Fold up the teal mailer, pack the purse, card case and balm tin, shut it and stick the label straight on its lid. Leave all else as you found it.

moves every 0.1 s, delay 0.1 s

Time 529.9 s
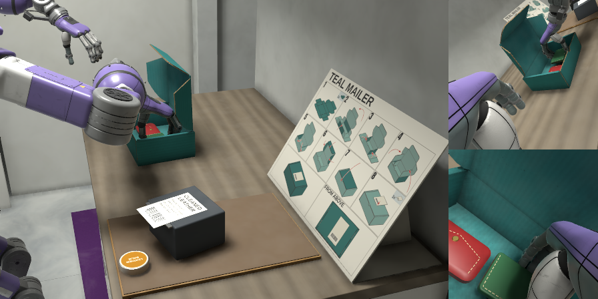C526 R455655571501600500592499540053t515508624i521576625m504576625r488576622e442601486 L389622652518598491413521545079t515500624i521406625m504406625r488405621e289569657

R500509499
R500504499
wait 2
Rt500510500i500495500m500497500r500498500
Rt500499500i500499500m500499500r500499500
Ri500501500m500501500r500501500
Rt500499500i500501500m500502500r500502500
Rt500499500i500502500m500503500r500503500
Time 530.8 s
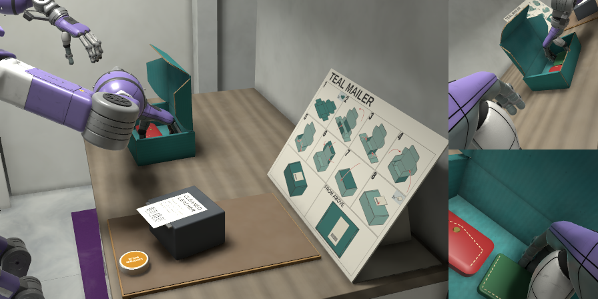C526 R455658571501600501592498540056t515506624i521577625m504577625r487577622e442604486 L389622652519598491413521545079t515500624i521406625m504406625r488405621e289569657

Rt500497500i500503500m500503500r500503500
Rt500492500i500512500m500513500r500512500
Rt500485500i500516500m500516500r500517500
Rt500486499m500514500
Rt500492499m500510500
Rt500500499m500505500
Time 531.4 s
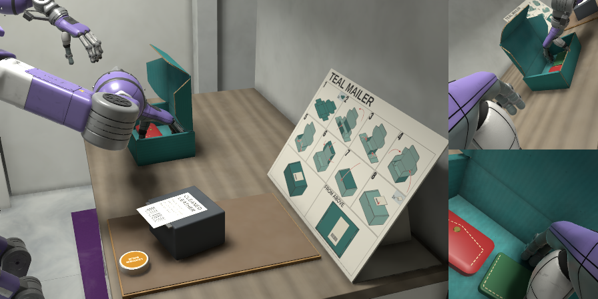C526 R455658571501600501592498540082t515494625i521592626m504591625r487592622e442604485 L389622652519598491413521545079t515500624i521406625m504406625r488405621e289569657

Rt500504501i500499500m500501500
Rt500513503i500495501m500496500
Rt500521503i499490501m500493500
R499488500t501522502i499490501m500493500
R498467499500499500500t501519501
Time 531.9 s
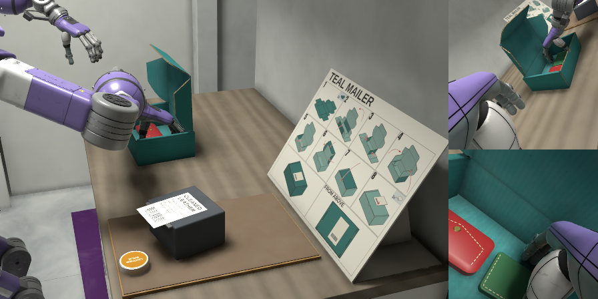C526 R455658571501600501592498540078t515498625i521589626m504592625r487596622e442604485 L389622652519598491413521545079t515500624i521406625m504406625r488405621e289569657

R496451497499497501500t500490498i501510499m500505500e506476497
R493447495e507472496
R488458486499498502500
R481475470498498503500
R484487457498498503500
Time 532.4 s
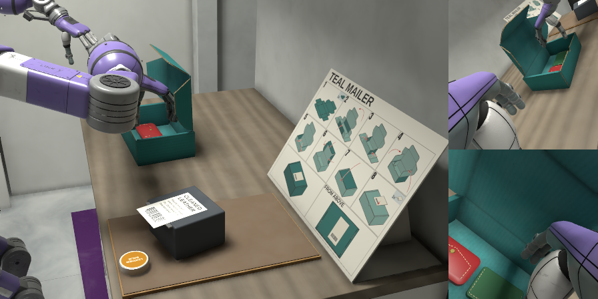C526 R451636568500600500590500543079t515501625i521595626m504594625r487596622e444593482 L389622652519598490413521545079t515500624i521406625m504406625r488405621e289569657

R496493450
R508496449
R516497449
R518497449500502501500
R516497449500505501500
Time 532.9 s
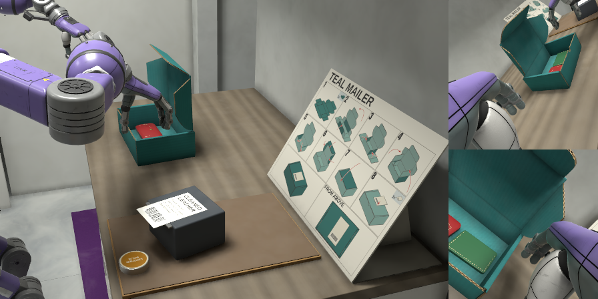C526 R450631542497600499589503545081t515499625i521595626m504595625r487596622e431587455 L389622652519598490413521545079t515500624i521406625m504406625r488405621e289569657

R512498450499510500500
R506498454499515499500
R502499457500518500500
R501499460500518501500
R501499460499518501500
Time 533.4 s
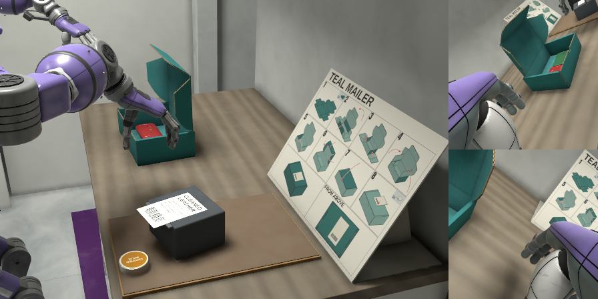C526 R455630515497600499597503524081t515499625i521595626m504595625r487596622e412577436 L389622652519598490413521545079t515500624i521406625m504406625r488405621e289569657

R501499459499519501500e473492485
R500499460499519501500
R500499459499519500500
R500500465499516499500
R500500472499513498500
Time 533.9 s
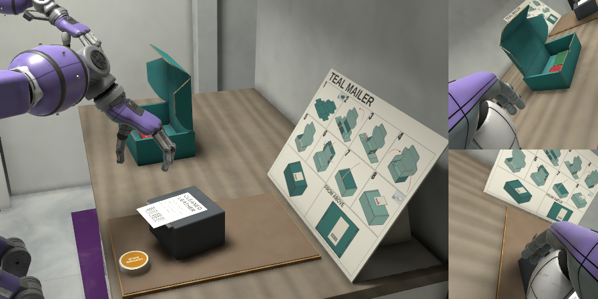C526 R455629493495600500599505489081t515499625i521595626m504595625r487596622e396572429 L389622652519598491413521545079t515500624i521406625m504406625r488405621e289569657

R500500478499510498500
R500499481499509498500
R500499475499512498500
R501499467499516498500
R501499461500518499500e480496496
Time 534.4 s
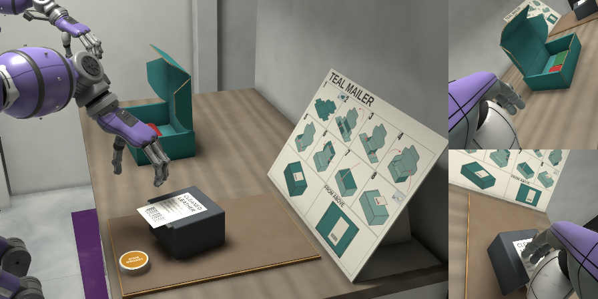C526 R455629479499600499594501466081t515499625i521595626m504595625r487596622e387568427 L389622652519598491413521545079t515500624i521406625m504406625r488405621e289569657

R500499458500519499500e480496497
R500499460499518499500e483497497
R501499460499519500500
R501505462500518500500
R500514466499515499500
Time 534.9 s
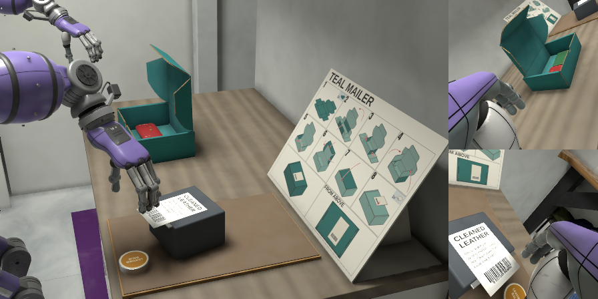C526 R455629457500600499577499436081t515499625i521595626m504595625r487596622e378566425 L389622652519598491413521545079t515500624i521406625m504406625r488405621e289569657

R500515475499511499500
R500507490
R500501499
R500500500
hold
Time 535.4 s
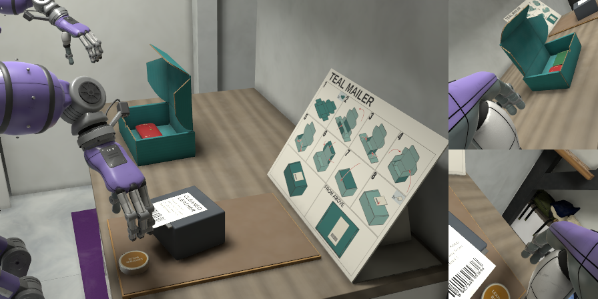C526 R455633446501600499565498424081t515499625i521595626m504595625r487596622e376566425 L389622652519598491413521545079t515500624i521406625m504406625r488405621e289569657

R501509500500502500500m500499500r500497500
R501525500500506500500t500507500i499496500m500497500
R502535500500508500500t500501500i500498500m500498500r500499500
R502535500500508500500t500506500i500496500m500497500r500499500
R501530500500506500500t500498500i500499500m500500501e517510502
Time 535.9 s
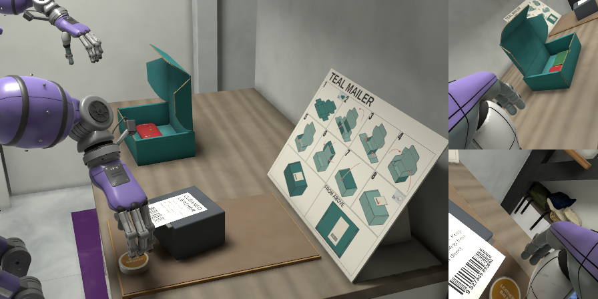C526 R455644446501600499559498419075t515502625i521593626m504593625r487593622e382567426 L389622652519598491413521545079t515500624i521406625m504406625r488405621e289569657

R500523500i500501500m500501500
R500518500i500501500m500501500
R500518501
R500513500
R500506500
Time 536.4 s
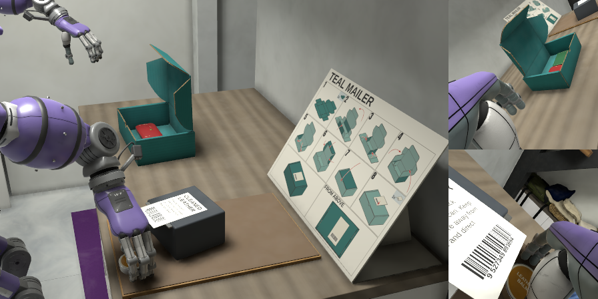C526 R455656446501600499555498417077t515501625i521592626m504593625r487593622e389571427 L389622652519598491413521545079t515500624i521406625m504406625r488405621e289569657

hold
Rt500503500i500499500m500499500
Rt501508500i500496500m500497500
Rt501514501i500492501m500495500r500494500
R499502500t501519500i500491500m500493500
R500501500t501519500i500492500m500493500r500494500
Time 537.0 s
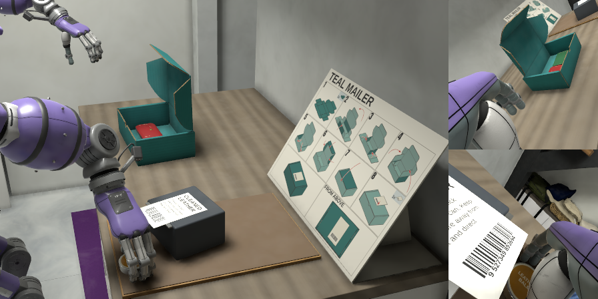C526 R455656446501600499556499417072t515502625i521588626m504591625r488589622e390571427 L389622652519598491413521545079t515500624i521406625m504406625r488405621e289569657

Rt501518499i500493499m500495499r500496500
Rt501517498i500492499m500493499r500493500
Rt501517498i500492499m500492500r500492500
Rt501516498i500491499m500492500r500492500
Rt501517498i499490499m500493500r500494500
